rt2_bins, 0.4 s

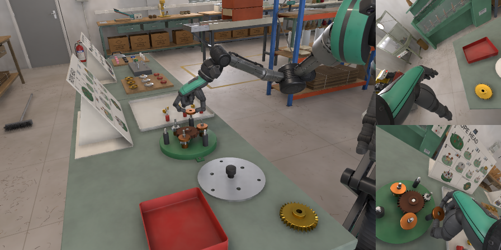R 365 -577 80, 0 0 -100, 73 -68 0, 19, tips 17 24 107, 17 71 107, 6 45 62, -10 43 56, -22 41 51. L 461 0 263, 0 0 -100, -100 0 0, 96, tips 15 12 123, 21 -106 124, 4 -106 125, -13 -107 122, -28 -104 102. Camera 891 87 468, -54 -71 -46, -77 63 -6

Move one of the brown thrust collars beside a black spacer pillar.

0 128 128 126 128 128 128 245 128 128 128 128 128 128 128 128 128 128 128 128 128 128 128 128 128 128 128 128 128 0 128 128 128 128 128 128 128 128 128 128 128 128 128 128 128
